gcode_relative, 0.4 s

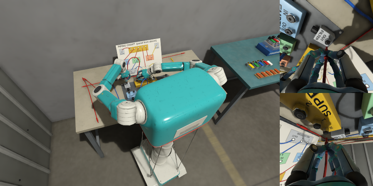R 518 -11 97, 46 57 -68, -24 82 52, 1, tips 0 -2 120, 6 0 123, 0 12 121, -12 0 121. L 541 87 100, 9 -24 -97, 34 92 -19, 4, tips 0 7 122, 8 0 122, 0 -10 123, -10 0 122. Base. Camera -328 397 1075, 55 -28 -79, -44 -90 1

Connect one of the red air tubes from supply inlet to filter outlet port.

T1 G91 G1 X1.8 Y-0.3 Z-6.0 A-3.5 B1.9 C-0.1 S0.0
T2 G91 G1 X0.8 Y5.0 Z-6.8 A3.6 B2.4 C0.1 S0.0
T2 M100 (index) 0.6 -1.0 0.7
T2 M100 (middle) 0.0 0.0 -1.0
T2 M100 (ring) 0.6 -1.0 -0.3
